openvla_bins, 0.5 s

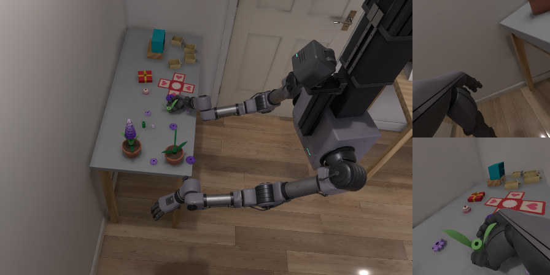R -199 -164 1974, -79 52 32, -23 -74 63, 18, tips 15 23 124, 22 69 125, 5 44 74, -11 40 66, -27 38 59. L -189 334 1673, -12 58 80, 97 -11 22, 96, tips 15 12 123, 26 -105 124, 5 -106 125, -16 -106 122, -40 -102 103. Base. Camera 2296, 11 -58 -80

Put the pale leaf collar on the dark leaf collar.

127 128 128 128 128 128 20 128 133 128 128 123 128 128 128 128 128 128 128 128 128 128 128 128 128 128 128 128 255 128 128 128 128 128 128 128 128 128 128 128 128 128 128 128 128 128 128
